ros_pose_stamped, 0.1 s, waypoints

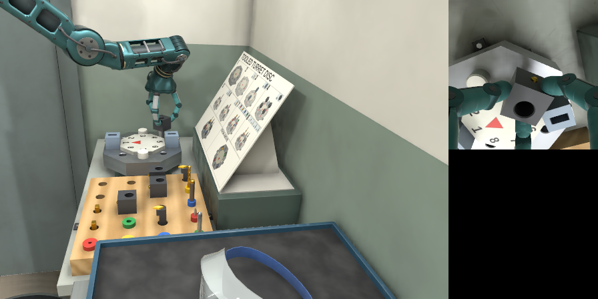R 458 337 979, 1 -2 -100, 77 -64 2, 38, tips 0 -22 149, 26 15 151, -26 15 151. Base. Camera 636 -767 1387, 3 91 -42, 100 0 6
pose: {position: {x: 0.4580, y: 0.3373, z: 0.9788}, orientation: {x: 0.905, y: 0.426, z: -0.001, w: 0.009}}
gripper: {position: 0.0384}
thumb: {thumb_x: 0.0000, thumb_y: -0.0225, thumb_z: 0.1494}
index: {index_x: 0.0262, index_y: 0.0151, index_z: 0.1512}
middle: {middle_x: -0.0258, middle_y: 0.0149, middle_z: 0.1512}
base: {forward: 0.0000, left: 0.0000, turn_left: 0.000}

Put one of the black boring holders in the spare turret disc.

pose: {position: {x: 0.4579, y: 0.3375, z: 0.9730}, orientation: {x: 0.902, y: 0.432, z: 0.002, w: 0.013}}
gripper: {position: 0.0242}
thumb: {thumb_x: 0.0000, thumb_y: -0.0063, thumb_z: 0.1409}
index: {index_x: -0.0118, index_y: 0.0001, index_z: 0.1272}
middle: {middle_x: 0.0132, middle_y: -0.0031, middle_z: 0.1252}
base: {forward: 0.0010, left: 0.0000, turn_left: 0.001}
